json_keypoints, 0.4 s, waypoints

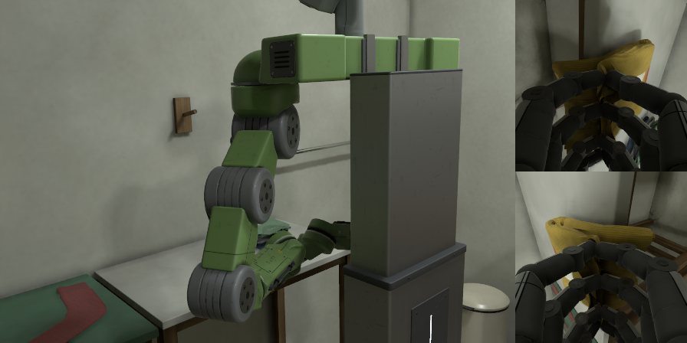R 323 32 29, 77 16 -62, -62 -6 -79, 0, tips 19 -10 145, 18 2 141, -18 5 143, -18 -5 143. L 315 122 29, 79 -2 -62, 61 6 79, 0, tips 18 11 144, 18 -5 142, -18 -4 142, -18 5 143. Base. Camera -649 823 579, 76 -62 -20, -64 -77 -4
{"right": {"points": [230.4, 12.2, 102.7, 329.1, 32.3, 36.6, 316.7, 31.1, 20.9], "thumb": [18.9, -10.2, 144.8], "index": [18.4, 2.2, 141.4], "middle": [-18.4, 4.6, 142.6], "ring": [-18.4, -4.8, 142.9]}, "left": {"points": [220.5, 123.6, 102.7, 321.3, 122.4, 36.7, 309.0, 121.2, 21.0], "thumb": [18.0, 10.7, 144.2], "index": [18.4, -4.9, 142.5], "middle": [-18.4, -3.9, 142.5], "ring": [-18.4, 5.4, 142.7]}, "base": [0.0, 0.0, 0.000]}

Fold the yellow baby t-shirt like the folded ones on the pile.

{"right": {"points": [226.8, 11.6, 98.1, 333.3, 32.5, 42.0, 305.2, 29.7, 6.2], "thumb": [17.9, -20.5, 147.0], "index": [18.4, 21.5, 147.1], "middle": [-18.4, 18.7, 146.7], "ring": [-18.4, -18.9, 147.0]}, "left": {"points": [216.5, 123.6, 98.8, 324.9, 123.2, 42.6, 297.3, 120.5, 7.3], "thumb": [18.0, 19.4, 146.5], "index": [18.4, -21.3, 146.9], "middle": [-18.4, -18.5, 146.2], "ring": [-18.4, 18.9, 146.5]}, "base": [-0.2, 0.1, 0.000]}
